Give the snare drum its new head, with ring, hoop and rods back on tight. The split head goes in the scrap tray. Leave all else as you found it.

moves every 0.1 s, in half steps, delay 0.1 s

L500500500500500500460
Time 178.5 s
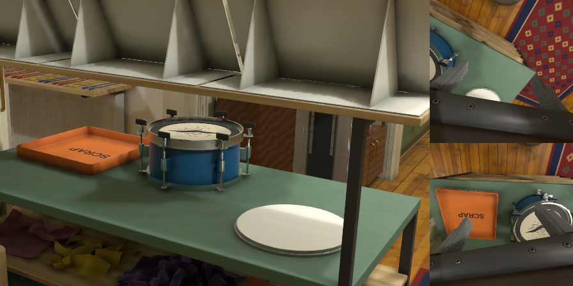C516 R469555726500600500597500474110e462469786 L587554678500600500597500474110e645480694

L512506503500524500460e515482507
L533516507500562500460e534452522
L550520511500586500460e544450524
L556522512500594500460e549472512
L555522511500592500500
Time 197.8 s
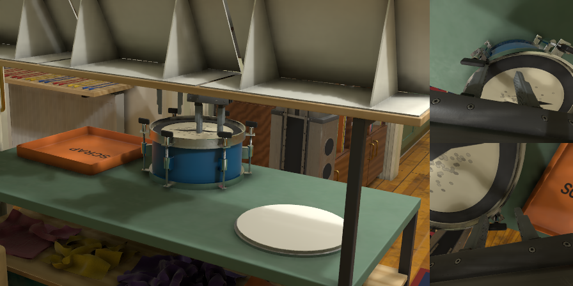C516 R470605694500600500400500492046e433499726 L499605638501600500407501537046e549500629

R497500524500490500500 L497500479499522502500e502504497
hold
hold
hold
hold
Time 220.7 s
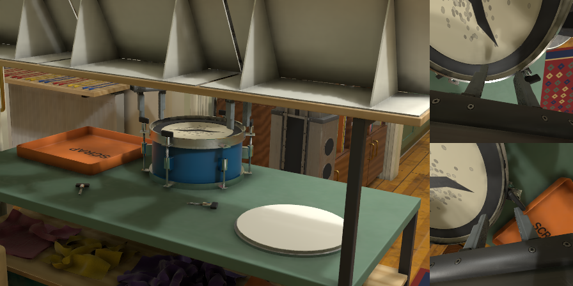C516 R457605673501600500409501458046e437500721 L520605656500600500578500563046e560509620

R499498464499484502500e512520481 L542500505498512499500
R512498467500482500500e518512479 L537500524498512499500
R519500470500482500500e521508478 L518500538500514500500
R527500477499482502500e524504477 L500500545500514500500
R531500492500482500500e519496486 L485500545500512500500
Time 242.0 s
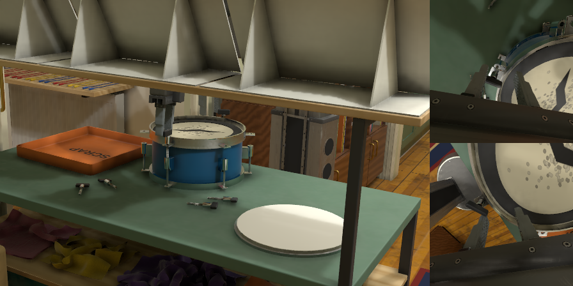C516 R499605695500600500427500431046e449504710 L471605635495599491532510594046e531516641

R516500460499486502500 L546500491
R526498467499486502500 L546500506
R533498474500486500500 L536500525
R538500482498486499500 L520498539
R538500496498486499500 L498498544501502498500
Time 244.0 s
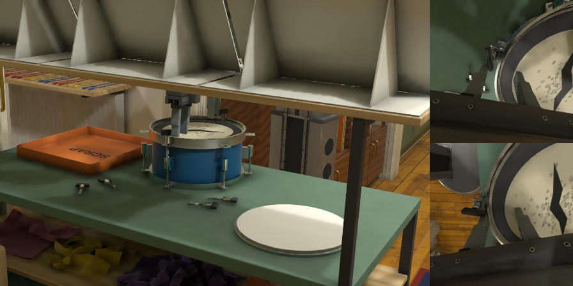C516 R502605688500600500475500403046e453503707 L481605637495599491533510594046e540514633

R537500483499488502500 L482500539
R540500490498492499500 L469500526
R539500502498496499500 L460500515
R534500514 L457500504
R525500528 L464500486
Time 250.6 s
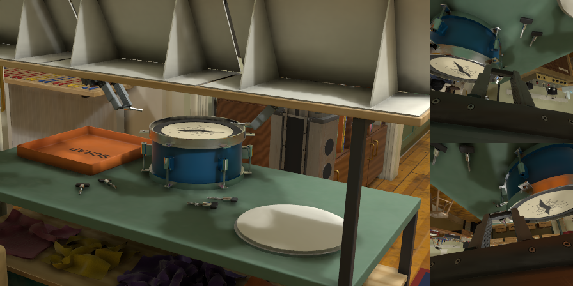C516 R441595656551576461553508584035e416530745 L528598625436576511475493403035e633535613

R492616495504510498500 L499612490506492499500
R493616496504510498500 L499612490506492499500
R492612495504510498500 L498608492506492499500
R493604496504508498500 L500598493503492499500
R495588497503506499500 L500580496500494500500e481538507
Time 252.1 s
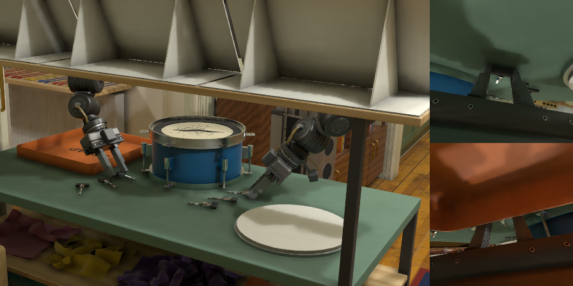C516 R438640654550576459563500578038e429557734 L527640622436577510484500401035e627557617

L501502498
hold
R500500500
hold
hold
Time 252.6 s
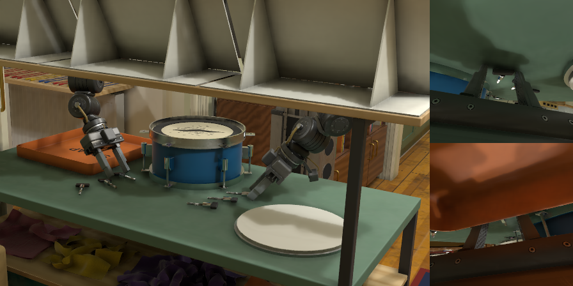C516 R438640654550576459563500578048e429557734 L527640622437577511484500401047e627557617

hold
R500478500500500500476 L499478497500500500477
R500456504500498504500 L498452499496504500500
R499450531494484517500e453456548 L495422516477522495500
R500458559489468531500 L490400534457544489500
R497462574488460537500 L487390539449554486500
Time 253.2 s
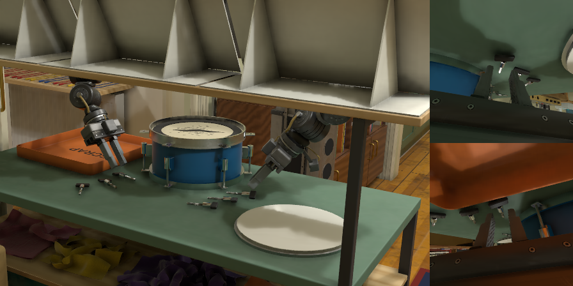C516 R438633657547579461559505581024e423551740 L527630623438578509477494403024e628552615

R499462575490458538500 L487390539449558486500
R500464574493458536500 L485398538453560484500e426420474
R501462572495456537500 L483404541453562481500e404408476
R500462574498454537500 L472422551454564480500
R497462574499454535500 L457440563456564479500
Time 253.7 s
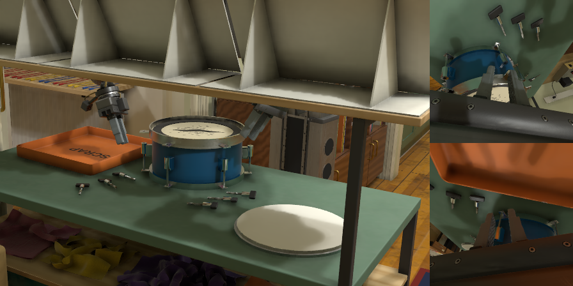C516 R438622677531590468518527595024e413537757 L523602633452588500430462440024e612532609

R497462574500454533500 L443464575460564477500e333416516
R499462573503452533500 L434484581463566476500e319406541
R499462573504452531500 L430496583464566475500e318410566
R500462574507450530500 L428500587467566474500e322418592
R499462575509450530500 L429506588471564474500e343440604
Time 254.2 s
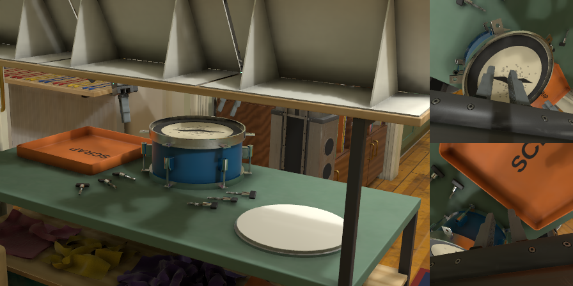C516 R437612697512597478467525591024e409523767 L508594653468594491405469506024e567509616

R499460575509452530500 L432512584474562474500e363474607
R499460573512452529500 L433526578477556476500e382502602
R500462567514454526500 L439536570482548479500
R500476540509472515500 L464524541491528487500
R500492512504490505500 L489508514498510496500
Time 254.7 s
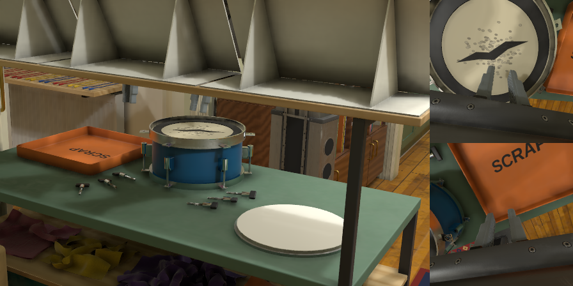C516 R437601717493599487426503567024e409512772 L489599675484597482420498560024e531503644

hold
hold
hold
hold
B500500504
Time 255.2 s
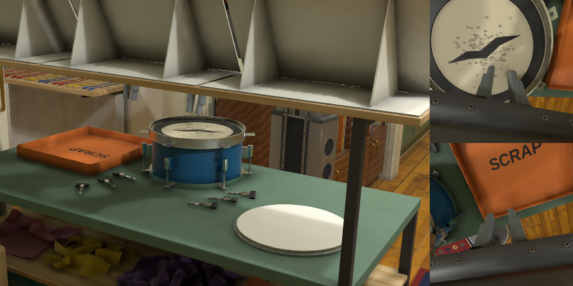C516 R437600718491599489423500564024e410511772 L488600676485597481423500564024e529504647

B500500516
B500500533
L505500496 B500500548
R504498493502500501500 L506500494 B500500559
B500500565
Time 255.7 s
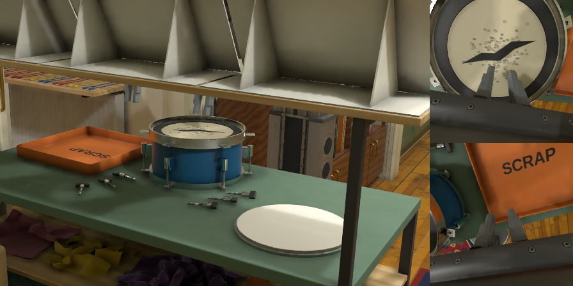C516 R441600708493599488418501557024e409511758 L495600670487597480418500557024e539504644

B500500566
B500500563
B500500555
B500500543
R499500502 B500500527
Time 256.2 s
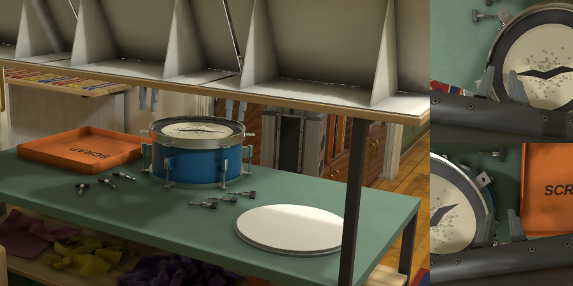C516 R456600679495599487407500536024e414510721 L518600656491597478407500536024e567504641

R498500503 B500500511
R497500505 L495500504
hold
R499500502
hold
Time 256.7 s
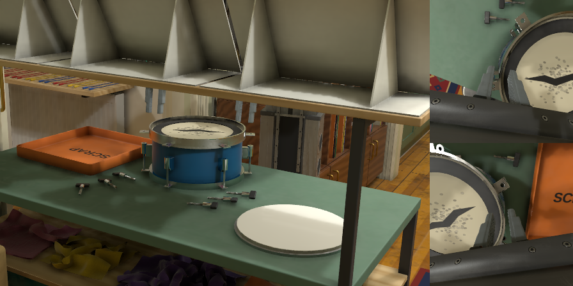C516 R460600675496599487405500531024e415510714 L523600655493597477405500531024e573504642

hold
hold
hold
R499506502 L499504502
R497532501 L498530499
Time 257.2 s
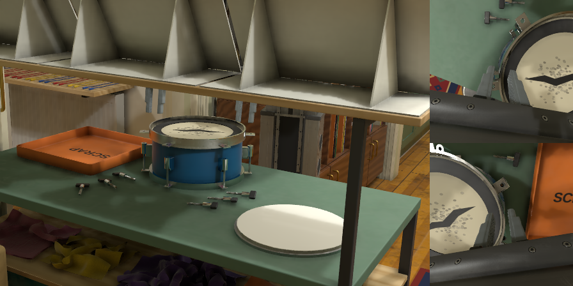C516 R460600675496599487405500531024e415510714 L523600655493597477405500531024e573504642

R497554498 L498554499
R498540499 L497540498
R499514502 L497514501
R501500503 L501500503
hold
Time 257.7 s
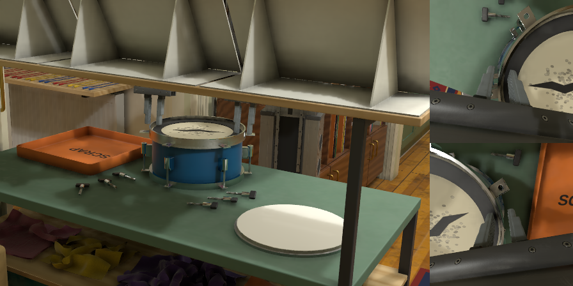C516 R459608674496599487405500531024e415516713 L522608654493597477405500531024e571511641

hold
hold
hold
R499500497
hold
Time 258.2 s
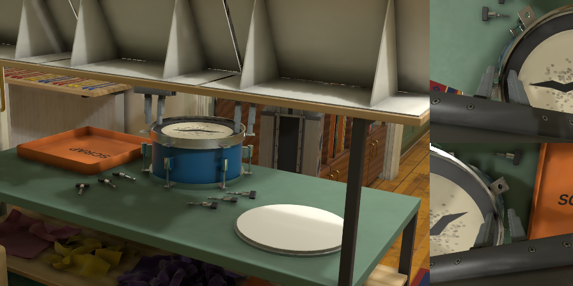C516 R460608675496599487405500531024e415516713 L522608654493597477405500531024e571511641

hold
R502500501
hold
R500500500500500500476 L500500500500500500476
hold
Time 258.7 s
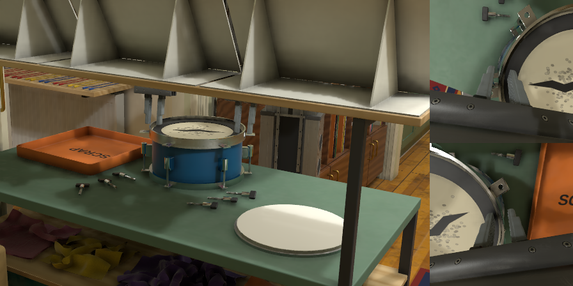C516 R460608675496599487405500531024e415517713 L522608654493597477405500531024e571511641

hold
hold
hold
hold
hold
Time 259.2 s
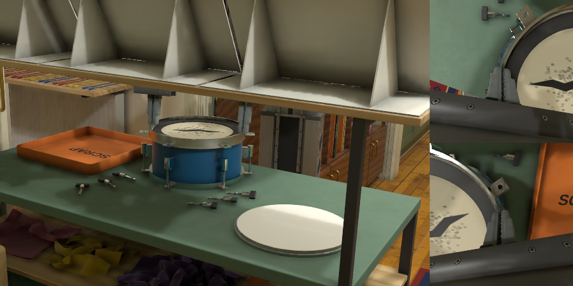C516 R459608674496599486405500532003e415517713 L522608655493597477405500532003e571510641

hold
R501474503 L499476497
R501454503 L499454497
R502464504 L501462498
R504486505
hold
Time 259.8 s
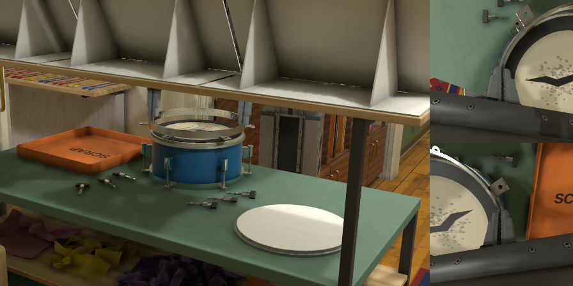C516 R459602674496599487405500532003e415512714 L522602655493597477405500532003e572506642

L499498494
R508500498e504492493 L507498493
R547498494500500500500e534472455 L542498482499500502500
R587498490500504500500e562468418 L580498468499504502500
R611498486502504501500e579476403 L602498463500504500500
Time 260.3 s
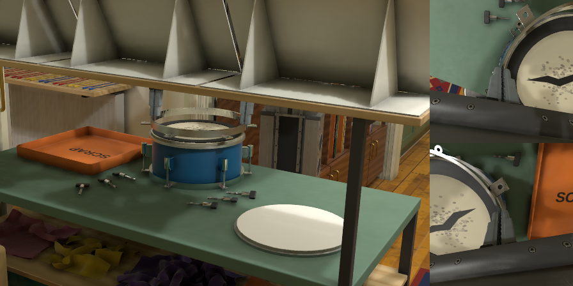C516 R463602674496599486406501533003e418510710 L525602654492597477406500533003e575506640

R616498486502504501500 L606498464500504500500
R612498489500504500500 L600498467500504500500
R607500493498504499500 L595496471500504500500e604492474
R607500493499506497500e610480428 L595496471500504500500e609492482
R611498490501506498500e621470437 L599498468500504500500
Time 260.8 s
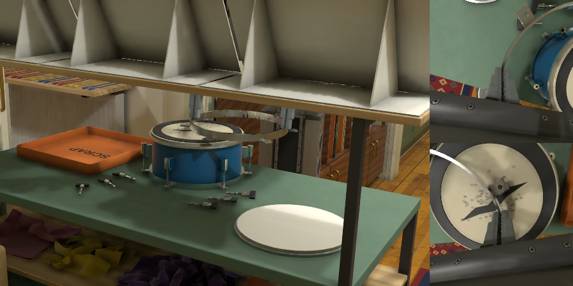C516 R491602670494599487409500541003e442506685 L552602645490597478409500541003e602504630

R614498490500504500500e620480446 L602498468500504500500
R614498490500504500500 L600498467500504500500
R611498490498504499500 L596498469500504500500
R608500491498504499500 L595500471500504500500
R604508490498504499500 L592506468499504502500
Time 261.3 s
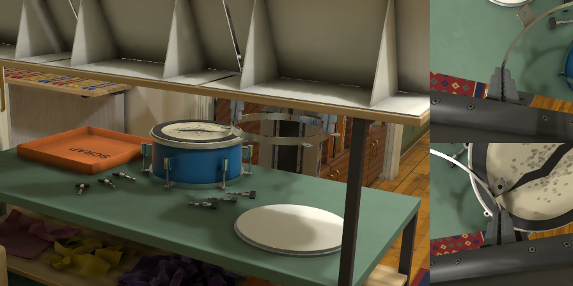C516 R520602667493599488412500548003e473503672 L579602637489597479412500548003e635506629

R600520485500504500500 L586520465499504502500
R587542480501504498500 L574542462500502500500e590538529
R570564476499502497500 L559562460500502500500e569546525
R553578472499502497500 L543574459e546554518
R541582474498502499500 L532580461498500499500
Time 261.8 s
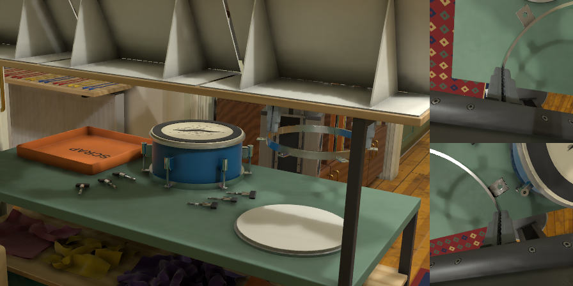C516 R544611662492599489416500554003e497512667 L601611628487597480416500555003e663515637

R530578476 L523578465
R521574478 L516572472
R513562487500498500500e508566503 L509558482499496502500
R506548494e498560503 L502544489
R502540501e495546504 L498536496
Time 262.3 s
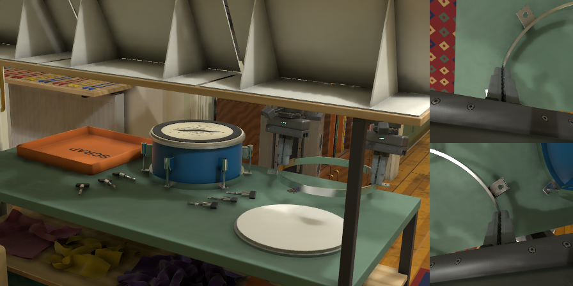C516 R551631655492599489417500556003e505530667 L606631620486597480417500556003e667529639

R501532503 L498530499
R502518504 L500516500
hold
L500500500500496500500
hold
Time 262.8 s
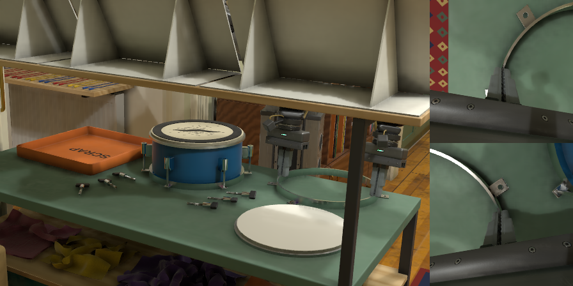C516 R551638655492599488418500557003e506537667 L606638619486597480418500557003e666534638

R502500501500496500517 L498500499500496500517
hold
hold
hold
hold
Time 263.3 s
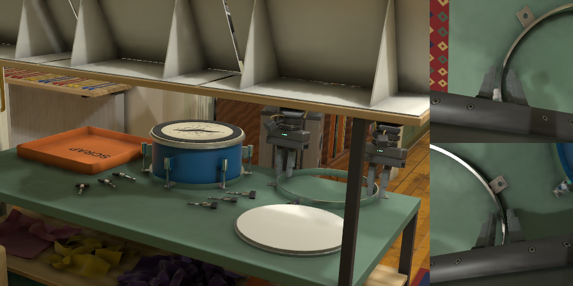C516 R552638655492599488417500555020e506537667 L606638619487597480417500556020e666534638

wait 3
R499500502
hold
R499500502
hold
hold
R500470500500500500540 L500470500500500500540
R497442501501502498540 L494442501499502502540
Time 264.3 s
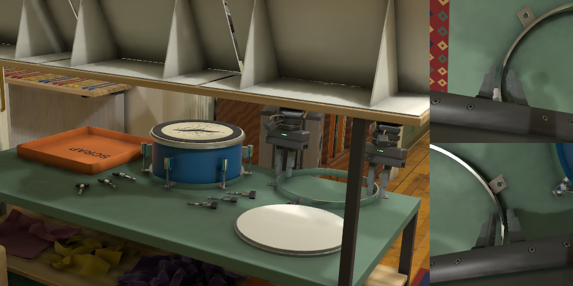C516 R551637656492599488417500555020e506537667 L606637619487597480417500555020e666534638

R490430501496508495540 L467430503495506511540
R482430503493514493540 L439430506491512521540e513470506
R479432503493516493540 L425430506491514525540
R478430500493516493540e460446500 L421428504490514527540
R478432500494516491534e465430503 L424430504487514527535
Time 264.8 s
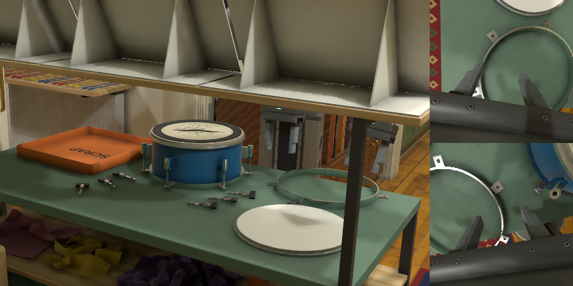C516 R548619656496599484423507563074e497525666 L593618620470592476422491562072e669525640

R478432500494516491500e467424507 L426428505485514526500
R478432500494516491500 L425428506485514526500
R479438503494516491500 L429434507487512525500
R486460500 L456458502492508516500
hold
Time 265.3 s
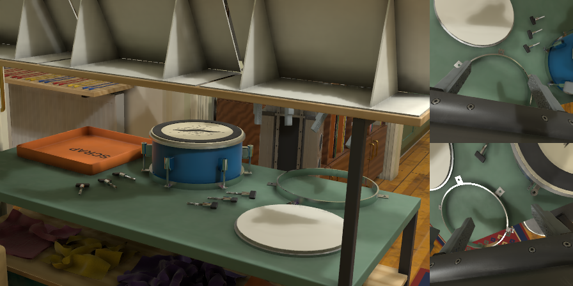C516 R542601656501597477434518573100e487509668 L574600621447579470433484573100e670523640

hold
R503500499
hold
hold
hold
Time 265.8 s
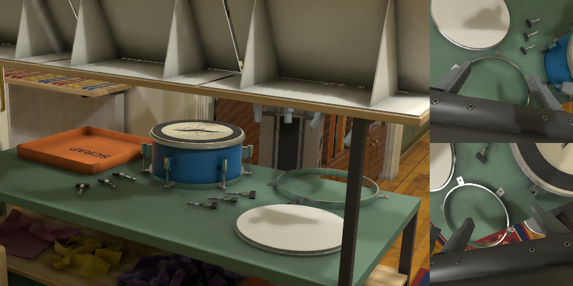C516 R542600656501598478434517573100e487507668 L574599621446578470434483573100e670523641

L499500502
L499500502
hold
hold
hold
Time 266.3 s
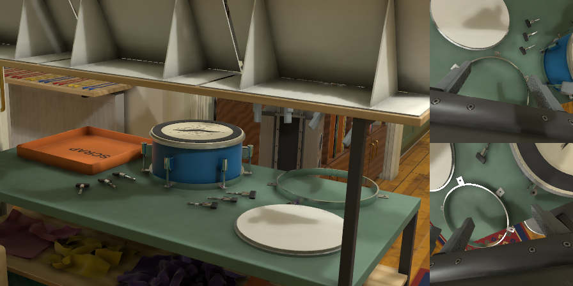C516 R542600656501598478434517573100e487507668 L573600621446578470434483573100e670523640

B500500497
B500500488
B500500475
L496500500 B500500461
R494500501 B500500450
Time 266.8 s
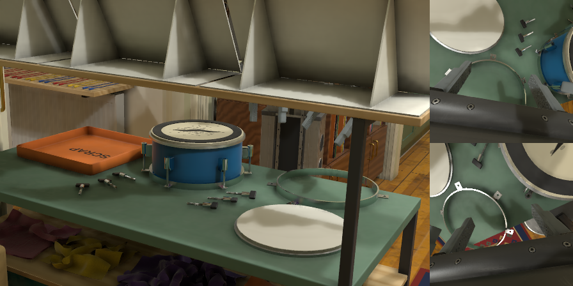C516 R537600657500598478438517576100e483507671 L567599621444578473438483577100e666523637

B500500440
R496500502500502500500 B500500433
L499500502 B500500428
B500500426
L499498502 B500500426
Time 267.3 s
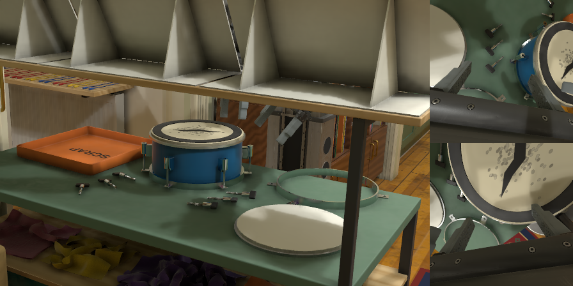C516 R513600667494598479459517590100e465507692 L532600625439578487459483589100e635523616

B500500428
B500500434
B500500441
B500500450
L503500499 B500500461
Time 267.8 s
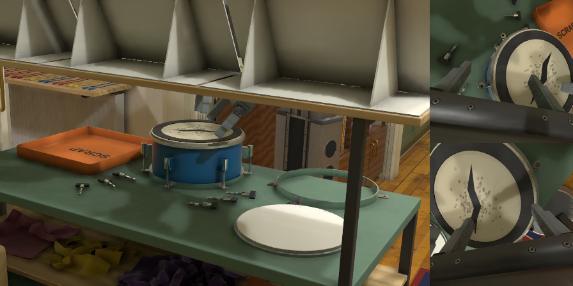C516 R491600683489598481483517597100e452507720 L500599637438579503483483597100e595523603

R501500498 B500500473
L504500498 B500500486
R504500498
hold
hold
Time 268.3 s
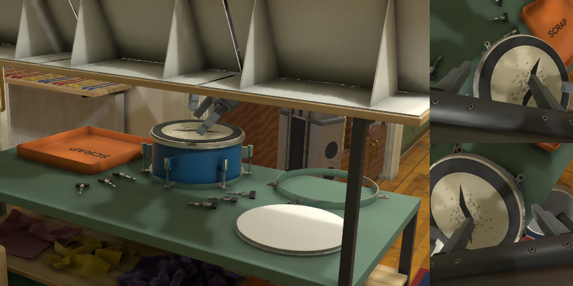C516 R487600688488598482490517598100e449507730 L492599642439579507489483598100e582523600

hold
hold
R499522502 L500522500
R500542500 L501542498
R500546500 L501546498
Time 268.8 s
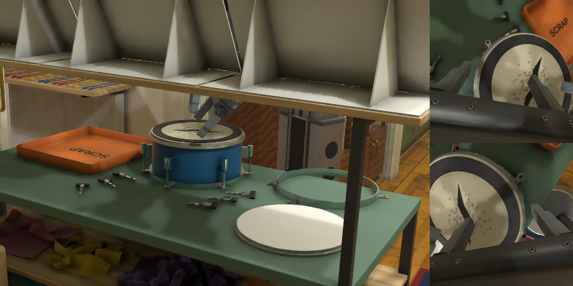C516 R487604688488598482489517598100e449509729 L492603642439579507489483598100e582525600

R500536500 L498538499
R501522503 L500520500
R502506501498500499500
L501498503
hold
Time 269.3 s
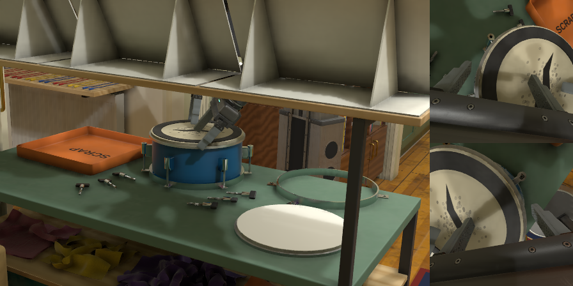C516 R487610688488597481489518598100e449515728 L492609641439579507489483598100e582530601

R498500499
R500502493 L498502506
R501504487 L497502515
R501502487 L499502516
R500500488 L500500512
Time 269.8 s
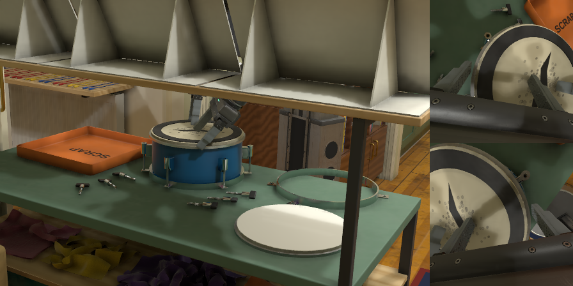C516 R487611686488598481489517598100e449516728 L492609643438578507489483598100e580531601

L500500507
hold
R500490496 L498492506
R500480496 L498482506
R502468497 L500468507
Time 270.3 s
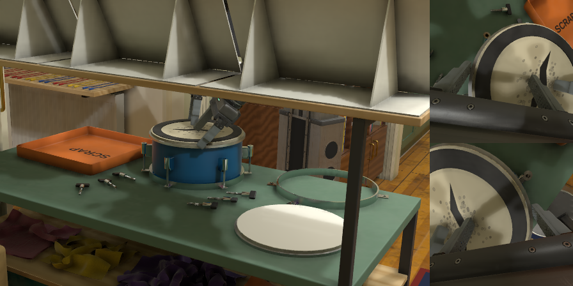C516 R487609685488598482489517598101e450516727 L492609644439579506489484598101e579531601

R502462497 L500462507
R502472497 L500472507
hold
hold
R499498494
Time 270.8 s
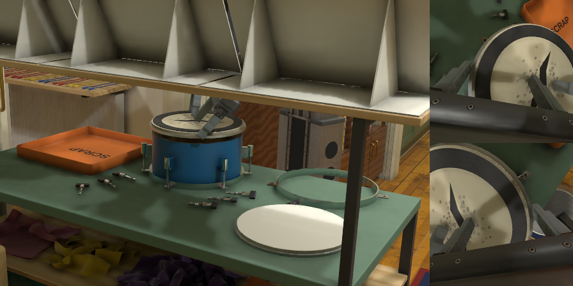C516 R487604685488598482489517598101e450511728 L492603644438579506489484598101e580526601

hold
hold
R459494516 L456494529e439488506
R416492539497502501500 L412492548503504499500e387482518
R392494550 L388494559
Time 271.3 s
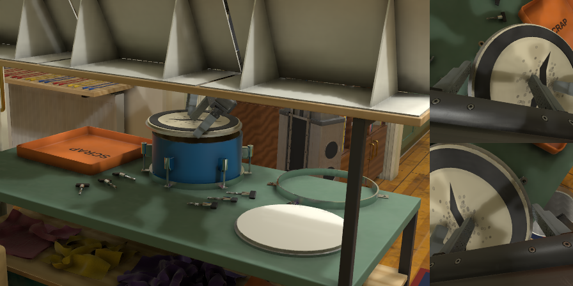C516 R482603688487598483489516598101e447511731 L486602646438578506489483598101e575526601

R392496550497504498500e429492588 L387496561501504498500
R400496548e438490589 L394496558
R406496547 L399496557502504501500
R403498547499502502500 L399496557
R399498547497504501500 L394498558502504501500
